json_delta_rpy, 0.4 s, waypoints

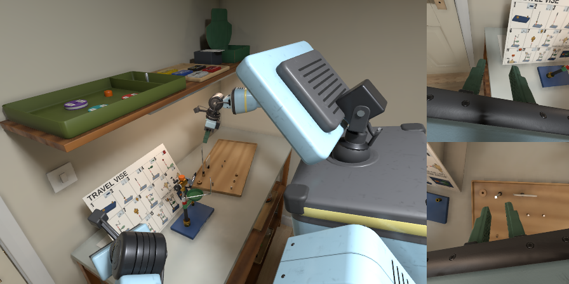R 647 -358 239, 28 14 -95, 45 -90 0, 24. L 478 324 318, 76 -20 -62, -26 -97 0, 40. Base. Camera 86 508 782, 45 -75 -48, -87 -49 -4

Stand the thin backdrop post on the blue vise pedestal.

{"right": {"position": {"x": 16.5, "y": 11.1, "z": -55.4}, "rotation": {"roll": 0.0, "pitch": -0.3, "yaw": -0.3}}, "left": {"position": {"x": -0.2, "y": 0.0, "z": -0.1}, "rotation": {"roll": 0.0, "pitch": 0.0, "yaw": -0.1}}}
